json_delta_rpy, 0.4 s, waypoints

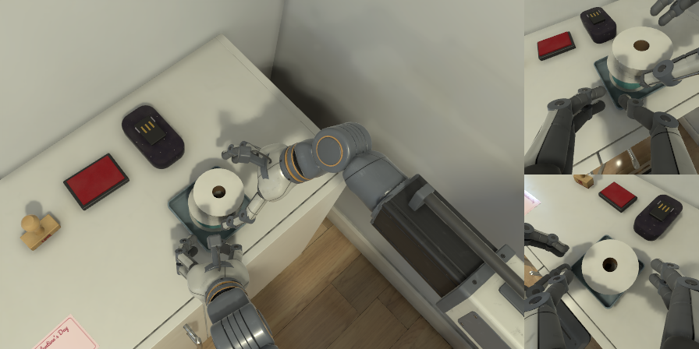R 685 -102 85, 43 44 -79, 71 -71 0, 109, tips 0 -64 146, 12 63 147, -12 63 147. L 645 -7 54, 66 -27 -70, -48 -87 -12, 18, tips 0 18 145, 12 -17 147, -12 -17 147. Camera 463 124 905, 23 -32 -92, -67 -74 9

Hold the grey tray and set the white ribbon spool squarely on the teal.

{"right": {"position": {"x": 10.6, "y": 10.3, "z": -19.4}, "rotation": {"roll": 0.0, "pitch": -0.1, "yaw": 0.0}, "thumb": {"thumb_x": 0.0, "thumb_y": -0.1, "thumb_z": 0.5}, "index": {"index_x": 0.0, "index_y": -0.3, "index_z": 0.2}, "middle": {"middle_x": 0.0, "middle_y": -0.3, "middle_z": 0.2}}, "left": {"position": {"x": 10.9, "y": -4.4, "z": -27.0}, "rotation": {"roll": 0.0, "pitch": -0.1, "yaw": -0.5}, "thumb": {"thumb_x": 0.0, "thumb_y": 0.1, "thumb_z": 0.0}, "index": {"index_x": 0.0, "index_y": -0.3, "index_z": 0.1}, "middle": {"middle_x": 0.0, "middle_y": -0.3, "middle_z": 0.1}}}
